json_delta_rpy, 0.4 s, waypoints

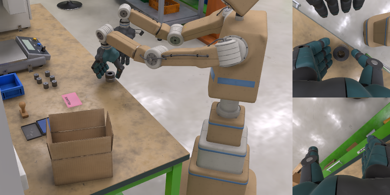R 661 -243 66, 0 0 -100, 0 100 0, 156, tips 0 -96 181, 43 93 184, 14 93 184, -14 93 184, -43 93 184. L 681 -25 49, -1 -18 -98, -98 17 -2, 68, tips 0 48 180, 43 -46 183, 14 -46 183, -14 -46 183, -43 -46 183. Camera 50 1686 1089, 20 -81 -55, -97 -25 2

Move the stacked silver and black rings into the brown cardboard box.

{"right": {"position": {"x": -0.2, "y": 0.0, "z": 0.0}}, "left": {"position": {"x": -0.4, "y": -0.3, "z": -3.6}, "grip": 0.48, "thumb": {"thumb_x": 0.0, "thumb_y": 4.0, "thumb_z": 0.0}, "index": {"index_x": 0.0, "index_y": -2.2, "index_z": 0.0}, "middle": {"middle_x": 0.0, "middle_y": -2.2, "middle_z": 0.0}, "ring": {"ring_x": 0.0, "ring_y": -3.7, "ring_z": 0.0}, "little": {"little_x": 0.0, "little_y": -2.2, "little_z": 0.0}}}
